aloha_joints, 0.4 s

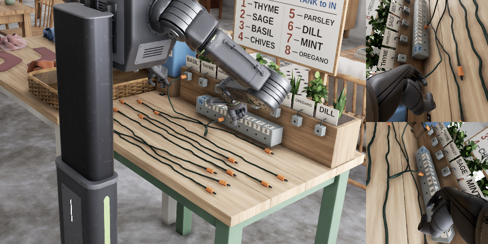R joints 43 39 -85 106 13 -53 41, 456 -86 84, 15 -17 -97, 76 65 0, 8, tips 14 24 91, 15 55 91, 5 36 62, -8 34 55, -18 33 50. L joints 61 73 -105 104 28 -25 16, 451 361 101, 20 38 -90, -68 72 15, 9, tips 14 -24 91, 15 -55 92, 5 -36 63, -8 -33 56, -18 -32 50. Torso joints 892. Base. Camera -832 -1236 826, 61 68 -39, 75 -65 4
[1.073, 1.269, -1.834, 1.819, 0.492, -0.434, 0.280, 0.11, 0.014, -0.024, 0.091, 0.015, -0.055, 0.092, 0.005, -0.036, 0.063, -0.008, -0.033, 0.056, -0.018, -0.032, 0.050, 0.751, 0.687, -1.484, 1.842, 0.224, -0.916, 0.710, 0.10, 0.014, 0.024, 0.091, 0.015, 0.055, 0.091, 0.005, 0.036, 0.062, -0.008, 0.034, 0.055, -0.018, 0.033, 0.050, 0.892, 0.000, 0.000, 0.000]

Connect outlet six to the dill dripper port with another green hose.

[0.838, 1.214, -1.646, 1.789, 0.159, -0.602, 0.770, 0.11, 0.014, -0.024, 0.090, 0.014, -0.054, 0.092, 0.005, -0.036, 0.063, -0.008, -0.033, 0.056, -0.018, -0.032, 0.050, 0.626, 0.802, -1.352, 1.843, 0.175, -0.894, 0.961, 0.11, 0.015, 0.024, 0.090, 0.015, 0.055, 0.091, 0.005, 0.036, 0.062, -0.008, 0.034, 0.055, -0.018, 0.033, 0.050, 0.892, 0.000, 0.000, 0.000]
